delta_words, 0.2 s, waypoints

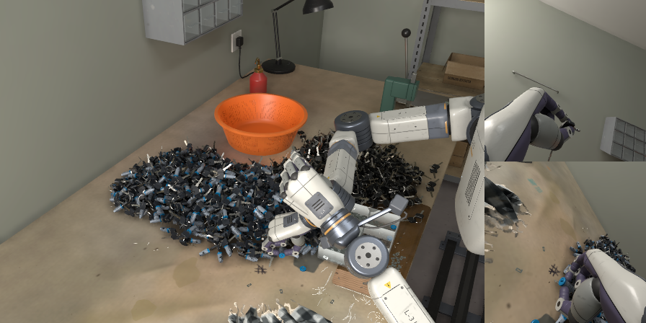R 104 856 904, -3 98 17, -100 -4 4, 1, tips 18 35 105, 18 57 107, 7 45 63, -10 43 56, -22 42 51. L 107 487 777, -24 -5 97, 68 70 20, 0, tips 15 -38 124, 16 -52 125, 6 -45 63, -10 -43 56, -22 -42 50. Base. Camera 908, 0 54 84, 100 -1 0

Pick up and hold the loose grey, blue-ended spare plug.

R left 2 up 52 away 3 tipaway 1 ccw 1 tipleft 5 close 1t500505497i501495498m500500500r501500500l501499501 L right 0t505475489i506527486m500500500r500501500l500500500
